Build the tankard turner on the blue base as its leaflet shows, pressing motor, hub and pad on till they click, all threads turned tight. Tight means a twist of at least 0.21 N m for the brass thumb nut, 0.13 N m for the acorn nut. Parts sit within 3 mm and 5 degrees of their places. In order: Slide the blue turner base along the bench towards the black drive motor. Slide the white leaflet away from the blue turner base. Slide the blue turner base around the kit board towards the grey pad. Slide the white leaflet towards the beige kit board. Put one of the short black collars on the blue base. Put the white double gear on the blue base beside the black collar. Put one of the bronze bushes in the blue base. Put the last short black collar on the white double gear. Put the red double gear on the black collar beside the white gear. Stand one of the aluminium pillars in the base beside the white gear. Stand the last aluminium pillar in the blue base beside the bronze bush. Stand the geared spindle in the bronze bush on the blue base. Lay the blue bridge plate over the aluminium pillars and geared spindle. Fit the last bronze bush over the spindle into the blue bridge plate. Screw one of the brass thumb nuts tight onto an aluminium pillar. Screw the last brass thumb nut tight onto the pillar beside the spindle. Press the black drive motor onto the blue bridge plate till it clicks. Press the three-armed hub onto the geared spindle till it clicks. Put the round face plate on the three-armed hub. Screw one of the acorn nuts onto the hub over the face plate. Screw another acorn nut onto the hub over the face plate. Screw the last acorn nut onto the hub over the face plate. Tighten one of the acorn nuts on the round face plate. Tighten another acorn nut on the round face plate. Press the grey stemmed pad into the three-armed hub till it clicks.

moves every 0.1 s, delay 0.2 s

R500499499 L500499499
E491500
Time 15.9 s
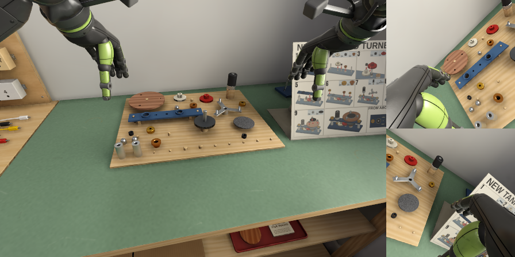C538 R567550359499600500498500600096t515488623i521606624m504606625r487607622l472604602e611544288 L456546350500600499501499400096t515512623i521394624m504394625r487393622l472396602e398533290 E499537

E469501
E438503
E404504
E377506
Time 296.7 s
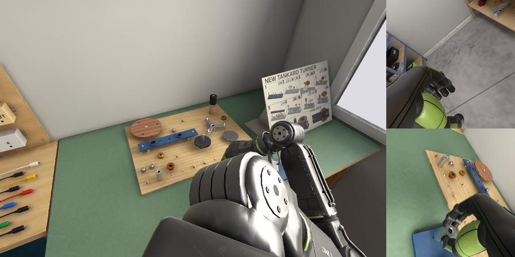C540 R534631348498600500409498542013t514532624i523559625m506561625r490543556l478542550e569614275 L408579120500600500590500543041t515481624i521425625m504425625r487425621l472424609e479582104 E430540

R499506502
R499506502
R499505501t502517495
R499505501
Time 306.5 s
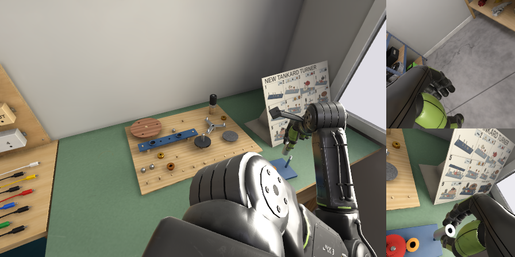C540 R584615364499600501545500589014t515532624i524560625m506561625r490543556l478542551e572611282 L408580120500600500590500543041t515481624i521425625m504425625r487425621l472424609e479582104 E430540

R502509501
hold
hold
hold
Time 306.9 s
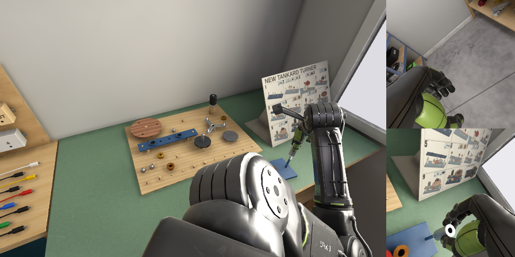C540 R588618365499600501557500582014t515532624i524560625m506561625r490543556l478542551e571612282 L408580120500600500590500543041t515481624i521425625m504425625r487425621l472424609e479582104 E430540

R499501501499500499500
R499503502500500498500
R499504502500500498500
R499505502500500498500
R500505502500500498500
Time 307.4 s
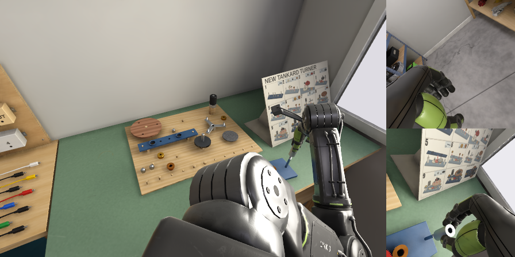C540 R588619365501600501557499582014t515532624i524560625m506561625r490543556l478542551e570612282 L408580120500600500590500543041t515481624i521425625m504425625r487425621l472424609e479582104 E430540

R500505502
R499505501
R499505500
R499505500
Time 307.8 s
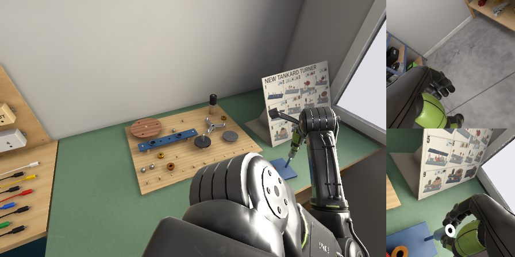C540 R588621365503600501556498583014t515532624i524560625m506561625r490543556l478542551e570613281 L408580120500600500590500543041t515481624i521425625m504425625r487425621l472424609e479582104 E430540

R499505501
R499506501
R499506501
R499505501
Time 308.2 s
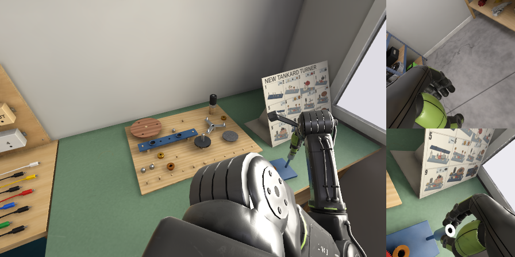C540 R588624365503600501556498583014t515532624i524560625m506561625r490543556l478542551e568614280 L408580120500600500590500543041t515481624i521425625m504425625r487425621l472424609e479582104 E430540

R499505501
R500505501
R500505501
R499505500
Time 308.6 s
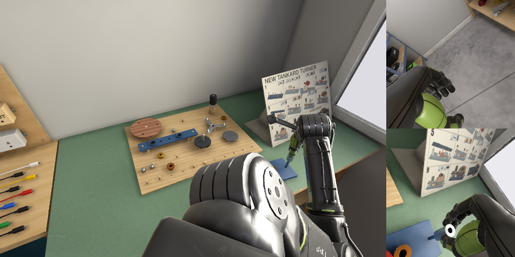C540 R588626365503600501556498583014t515532624i524560625m506561625r490543556l478542551e567615279 L408580120500600500590500543041t515481624i521425625m504425625r487425621l472424609e479582104 E430540

R499505500
R499505501
R499506501
R499506501
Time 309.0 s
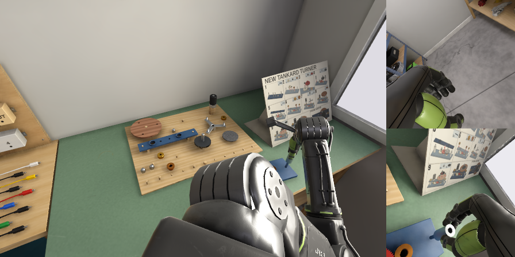C540 R588629365503600501556498582014t515532624i524560625m506561625r490543556l478542551e566616278 L408580120500600500590500543041t515481624i521425625m504425625r487425621l472424609e479582104 E430540

R499505501
R499505501
R499505501
R499505501
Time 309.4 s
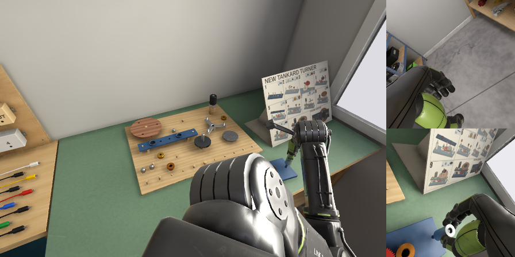C540 R588631365503600501556498583014t515532624i524560625m506561625r490543556l478542551e565617278 L408580120500600500590500543041t515481624i521425625m504425625r487425621l472424609e479582104 E430540

R499505501
R499506501
R499506501
R499505501
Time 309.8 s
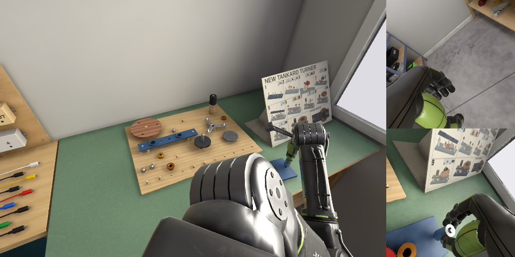C540 R588634365503600501556498583014t515532624i524560625m506561625r490543556l478542551e564618277 L408580120500600500590500543041t515481624i521425625m504425625r487425621l472424609e479582104 E430540

R499505501
R499505501
R499505501
R499505501
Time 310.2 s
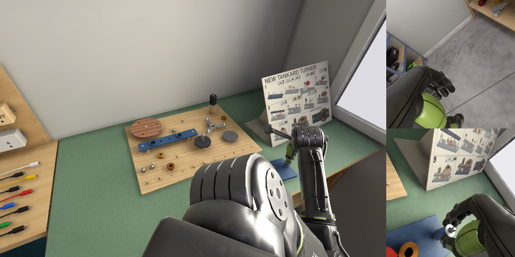C540 R588636365503600501556498583014t515532624i524560625m506561625r490543556l478542551e563619276 L408580120500600500590500543041t515481624i521425625m504425625r487425621l472424609e479582104 E430540

R499505501
R499499501t503516495m499491496
hold
hold
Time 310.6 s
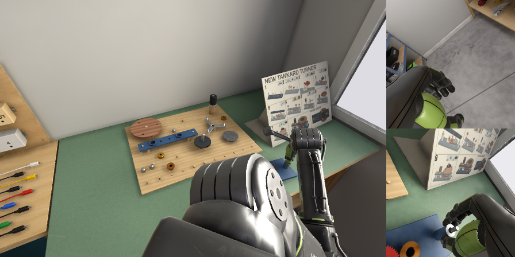C540 R588637366503600501556497583013t515532624i524560625m506561625r490543556l478542551e563619277 L408580120500600500590500543041t515481624i521425625m504425625r487425621l472424609e479582104 E430540

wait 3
R500500501t501508498i499495498m500496498
Rt499500500i500499500m500499500
Rt500498500i500502500m500502500
Rt500496500i500504500m500504500
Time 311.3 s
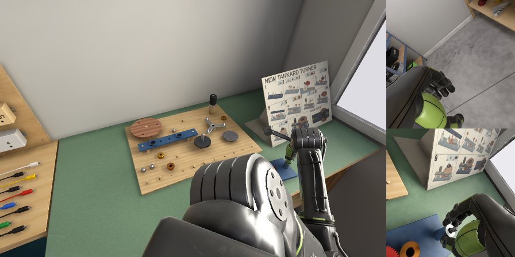C540 R588637365503600501556498583015t515531624i524561625m506561625r490543556l478542551e563619276 L408580120500600500590500543041t515481624i521425625m504425625r487425621l472424609e479582104 E430540

Rt500493500i500509500m500508500r500499502l500499501
Ri500508500r501497503l500498505
Rt500497500i500505500r500498506l500499504
Rm501501500r500499504l501498504
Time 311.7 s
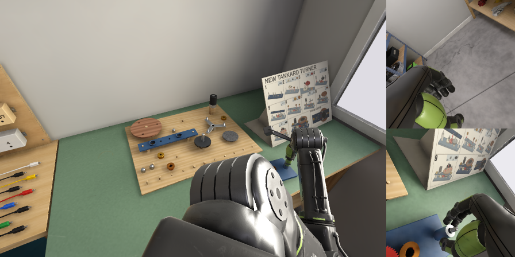C540 R588637365503600501556498583028t514525624i524568626m506568625r490541558l478540552e563619276 L408580120500600500590500543041t515481624i521425625m504425625r487425621l472424609e479582104 E430540

Rr500500503l501499504
Rr500500502l501499504
R499494500r500500502l500501503
R499484500r500500502l500500502
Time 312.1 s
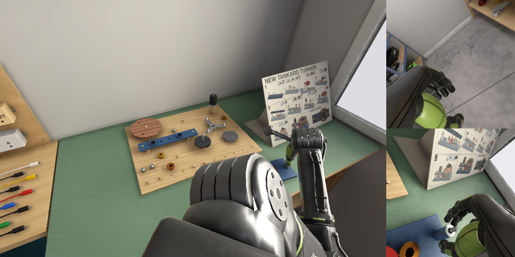C540 R588637365503600501556498583030t514524624i524570626m506569625r490540562l479539558e563619276 L408580120500600500590500543041t515481624i521425625m504425625r487425621l472424609e479582104 E430540

R491477504500498500500r500500502l500500501
R476476509500494500500r500500502
R462481514499491500500r500500502
R452488518499488500500
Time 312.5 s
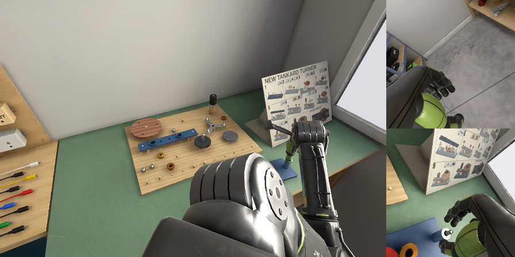C540 R584629367503600501553497585030t514524624i524570626m507569625r490540565l478539560e566617280 L408580120500600500590500543041t515481624i521425625m504425625r487425621l472424609e479582104 E430540

R446493520500486501500
R444494520500486501500
R445494519499486501500
R445494520499486501500
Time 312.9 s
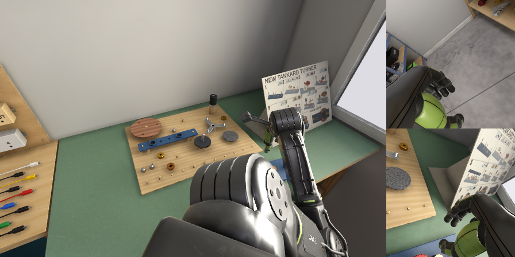C540 R562625374502600501536498593030t514524624i524570626m507569625r490540566l478539560e565617289 L408580120500600500590500543041t515481624i521425625m504425625r487425621l472424609e479582104 E430540

R445494520499486501500
R445494520500486501500
R446494519500486501500
R445494519500486501500
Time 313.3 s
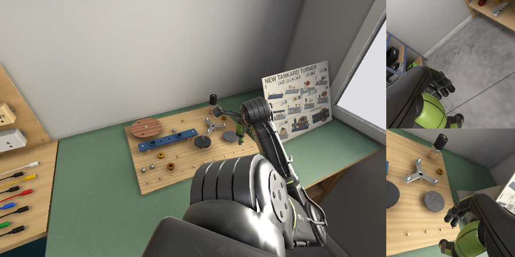C540 R538622383501600501515499599030t514524624i524570626m507569625r490540566l478539560e561617303 L408580120500600500590500543041t515481624i521425625m504425625r487425621l472424609e479582104 E430540

R446494519500487501500
R451494518500488501500e488490533
R462499514500490501500
R478507508500494500500
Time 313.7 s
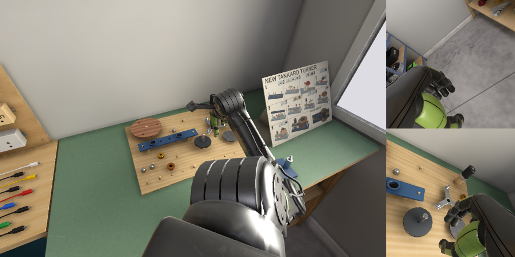C540 R515620390501600500496500600030t514524624i524570626m507569625r490540566l478539560e556614318 L409580120500600500590500543041t515481624i521425625m504425625r487425621l472424609e480582103 E430540

R491509503
R498505500
R499501500500500501500
hold
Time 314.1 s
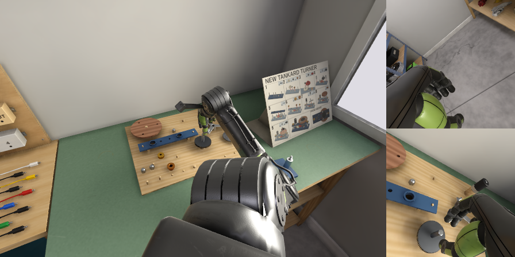C540 R510622392501600500490500600030t514524624i524570626m507569625r490540566l478539560e555614320 L409580120500600500590501543041t515481624i521425625m504425625r487425621l472424609e480582103 E430540

hold
R499506501t501502500i500499500m500499500
R498512501t501507499i500496499m500496499r500500499l500500499
R498515502t501502500i500498500m500498500r499500500l501500500
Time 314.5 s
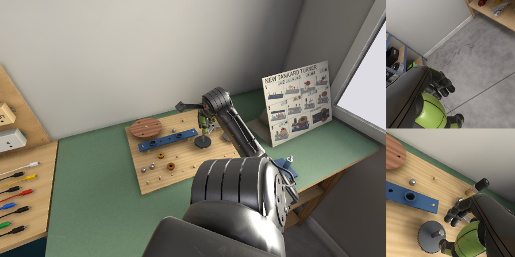C540 R509623392500600500490500600030t515525624i524570625m507569625r490540566l478539560e554614319 L409580120500600500590500543041t515481624i521425625m504425625r487425621l472424609e480582103 E430540

R499515502t501508498i499495499m500496498r500500498l501500499
R499513501t500501500i500499500m500499500r500500501l501500500
R499509500t500507498i500497499m500496499r500500499l500500499
R499505500t499499500i501500500m500500501r500500501l500500501
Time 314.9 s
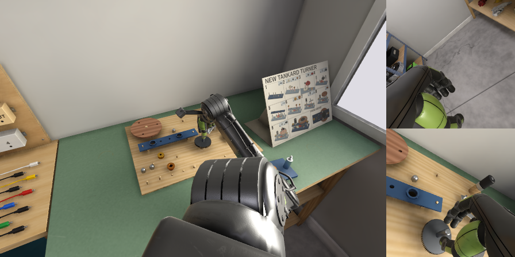C540 R509629393500600500490500600019t516531623i523565625m507565624r490540565l479539559e554616317 L409580120500600500590500543041t515481624i521425625m504425625r487425621l472424609e480582103 E430540

Rt500506499i500497499m500497499r500500498l500501499
Rt500498501i500501500m500500501r500500501l500500501
Rt501505499i499498500m500497499r500500498l500500499
Rt500499502i500499501m500497501r500500501l500500501
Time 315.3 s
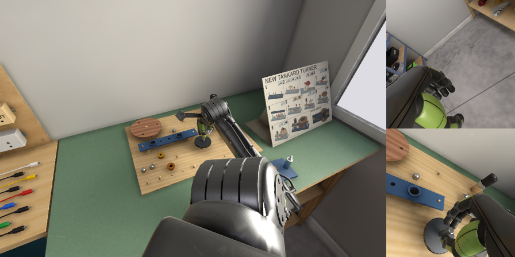C540 R509631393500600500490500600015t515534623i524564624m507563625r490540565l479539559e554617316 L409580120500600500590500543041t515481624i521425625m504425625r487425621l472424609e480582103 E430540

Rm500496500
Rt499500502i500498501m500497501
Rt500504500i500496500m500496500
Rt500505500i500495500m500496500
Rt500506500i500495500m500495500
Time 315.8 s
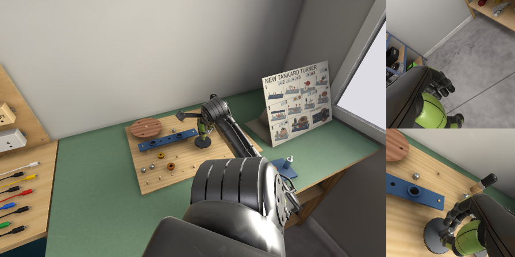C540 R509631393500600500490500600012t515534625i523562625m507559625r490540566l478539559e554617316 L409580120500600500590500543041t515481624i521425625m504425625r487425621l472424609e480582103 E430540

Rt499500500i500495500m499500500
Rt500500499i500495500
Ri500494500m500501499
Rt500503499i500497500m500499499
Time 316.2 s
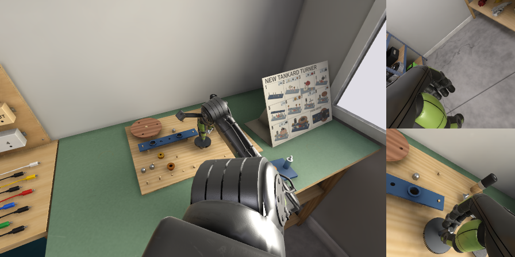C540 R509631393500600500490500600006t515536625i524556626m506558626r490540566l478539559e554617316 L409580120500600500590500543041t515481624i521425625m504425625r487425621l472424609e480582104 E430540

Rt501511497i499497498m500495498r500500499l501500499
Rt501517495i498495497m500493497r500500497l501500497
Rt502517495i498494497m500492497
Rt501515495r500500497
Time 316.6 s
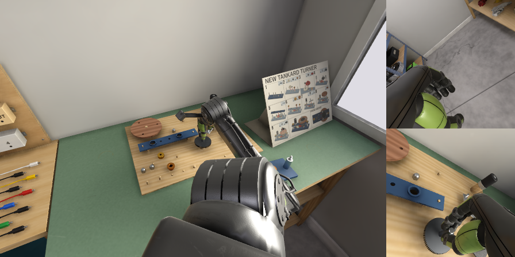C540 R509631393500600500490500600003t515537624i524553625m506558625r490540565l479539559e554617316 L409580120500600500590500543041t515481624i521425625m504425625r487425621l472424609e480582103 E430540

Rt501514495m499491496r500500497l501500498
Rl501500498
Rr500500497l500500498
R499498501i499495498r500500497l500500498
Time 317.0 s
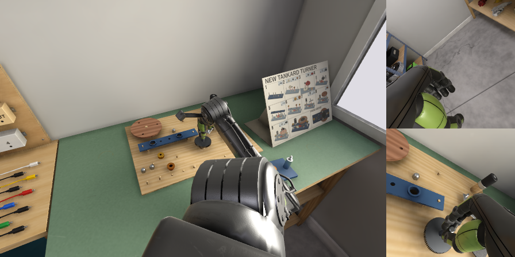C540 R509631393500600500490500600001t515539624i523553625m506558625r490540561l479539556e554617316 L409580120500600500590500543041t515481624i521425625m504425625r487425621l472424609e480582103 E430540

R499489500
R501479499r500501498l500501498
R512474494500501500500t501515494i499495498m500489495r500501498l500501498
R526474487500502500500t501517493i498494497m500488494
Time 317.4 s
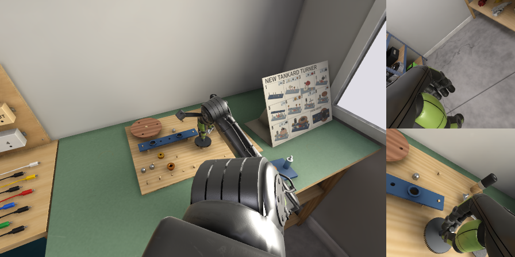C541 R509628392500600500490500600001t515539624i523552625m505558625r490540559l479539553e554615317 L409579120500600500590501543041t515481624i521425625m504425625r487425621l472424609e480582103 E430540

R539482479500503500500t501519492i498493497m500487494r500501499l500501499
R548492474500504500500l500501499e520502465
R552497472500504500500i499495498r499502499
R552497473500504500500m500486493
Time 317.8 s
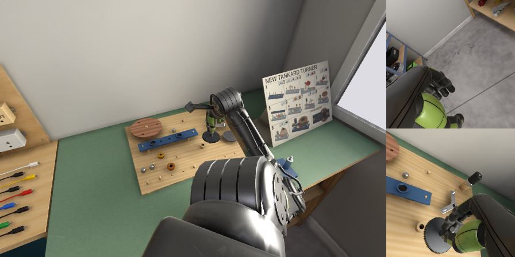C541 R522620386499600500494500600000t516540624i523552624m506558626r490541557l478541552e560615309 L409579120500600500590501543041t515481624i521425625m504425625r487425621l472424609e480582103 E430540

R552498473499504499500
R551498473499505499500
R551497473500505500500t500518492m498487493
R551497474500504500500
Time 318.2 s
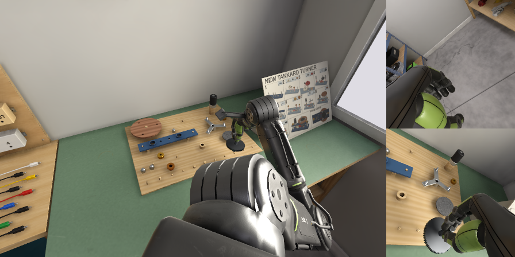C540 R545620374500600500500500600000t516540624i523551624m507559626r490542556l478541551e566616291 L409580120499600500590501543041t515481624i521425625m504425625r487425621l472424609e479582104 E430540

R549497475499504499500m498486493
R543499478499503499500t500517493i499496498m500485492
R527505486500502500500
R512510494
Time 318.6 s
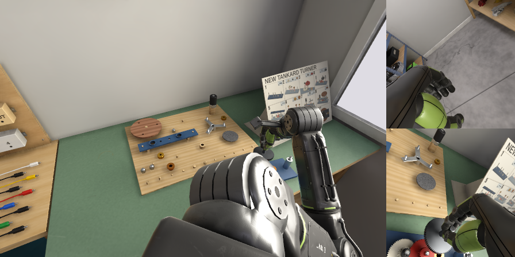C540 R567619363500600500507500600000t516541623i523551624m505558626r490542556l478541551e569613277 L408580120500600500590501543041t515481624i521425625m504425625r487425621l472424609e479582104 E430540

R503508499t499517493i499497499m500486493
hold
hold
Ri499499500
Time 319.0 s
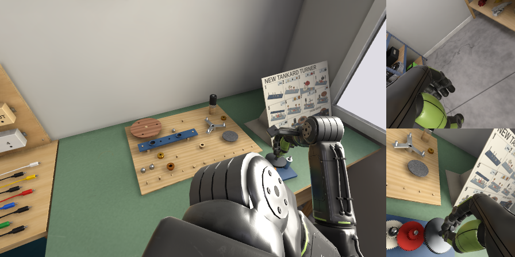C540 R573622360499600500508500600000t516541624i523550624m507559626r490542556l478541551e568614274 L408580120500600500590500543041t515481624i521425625m504425625r487425621l472424609e479582104 E430540

R499499500500500499500
R498500499502500497500
R497501498504500496500
R497502498504500496500
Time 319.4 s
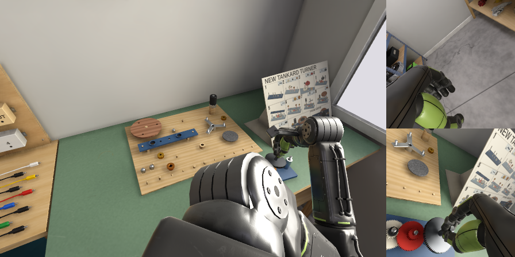C540 R573622360501600501508499600000t515541624i523550624m508560626r490542556l478541551e567615273 L408580120500600500590500543041t515481624i521425625m504425625r487425621l472424609e479582104 E430540

R497503499502500497500
R498504500502500498500
R498505500m498484492
R499505500
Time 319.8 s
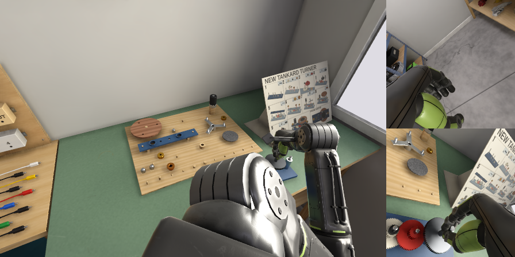C540 R572624359506600505508494600000t515541624i523550624m508560626r490542556l478541551e564617270 L408580120500600500590500543041t515481624i521425625m504425625r487425621l472424609e479582104 E430540

R499505501
R499505501i500501500m497484491
R499504501
R499504501m498482490
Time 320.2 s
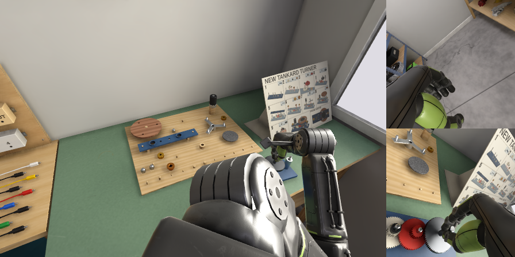C540 R572627359506600506508493599000t515541624i523550624m508560626r490542556l478541551e563618268 L408580120500600500590500543041t515481624i521425625m504425625r487425621l472424609e479582104 E430540

R499504500i499498499e494505500
R499504500t501516493i498493497m502489496e492507501
R500505501e493506500
R500503501500500499500
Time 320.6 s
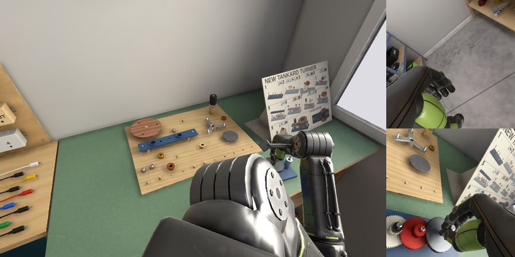C540 R572629359506600506508493599000t518545623i523553625m502555624r490542556l478541551e560620268 L408580120500600500590500543041t515481624i521425625m504425625r487425621l472424609e479582104 E430540

R499499501
hold
hold
hold
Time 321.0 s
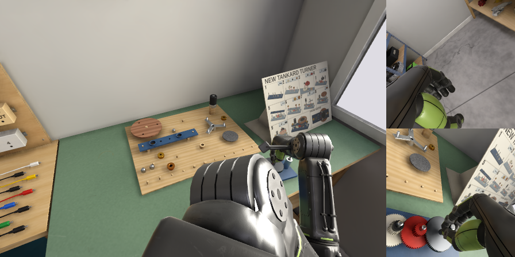C540 R572629359507600506508493599000t519545622i524554625m504556625r490542556l478541551e560620269 L408580120500600500590500543041t515481624i521425625m504425625r487425621l472424609e479582104 E430540

hold
hold
Rt498512495i498493497m501492496
Rt497497500i500505500m501503499r500499502l500499501
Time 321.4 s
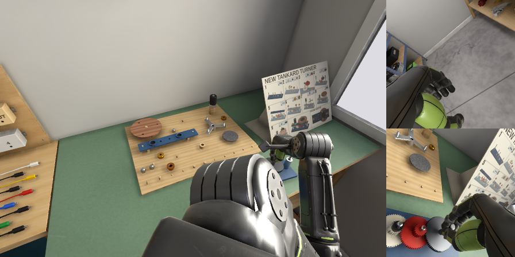C540 R572629359507600506508493599000t519545622i524554625m504556625r490542556l478541551e560620269 L408580120500600500590500543041t515481624i521425625m504425625r487425621l472424609e479582104 E430540

Rt496475502i501520501m501520500r500498506l501498505
Rt497465502i502527501m501521501r500498509l501498508
Rt499468501i499525500m501526500
Rt500483500i498517499m502515500
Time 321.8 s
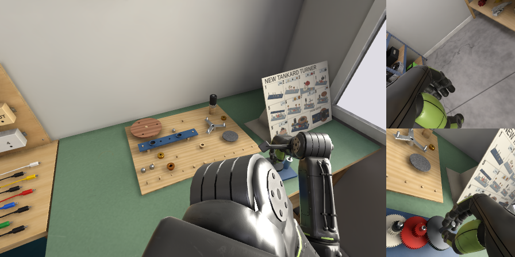C540 R572629359507600506508493599030t515526625i525570626m505571625r490540561l479539555e560620269 L408580120500600500590500543041t515481624i521425625m504425625r487425621l472424609e479582104 E430540

Ri498506499m501507499r500500502
Rm501500500l500500501
Ri500499500
hold
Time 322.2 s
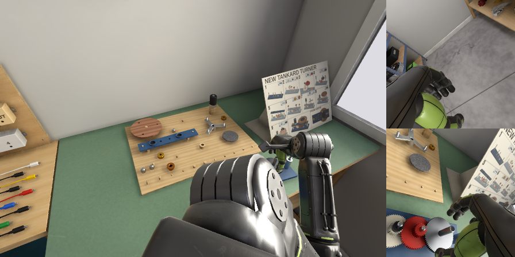C540 R572629359507600506508493599061t515509624i523585625m506585625r490540566l479539560e560620269 L408580120500600500590500543041t515481624i521425625m504425625r487425621l472424609e479582104 E430540

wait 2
R499498501
R499491501
R500483501
R500475501
R499471501
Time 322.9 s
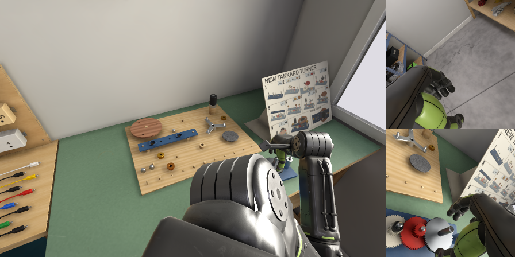C540 R572627359506600507508493599060t515509624i523585625m506585625r490540566l479539560e562619270 L408580120500600500590500543041t515481624i521425625m504425625r487425621l472424609e479582104 E430540

R499470501
R499473501
R499479501
R499487501
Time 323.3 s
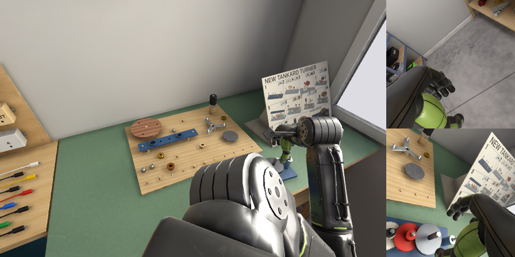C540 R572615359507600507508493599060t515509624i523585625m506585625r490540566l479539560e569614275 L408580120500600500590500543041t515481624i521425625m504425625r487425621l472424609e479582104 E430540

R499495501
hold
hold
hold
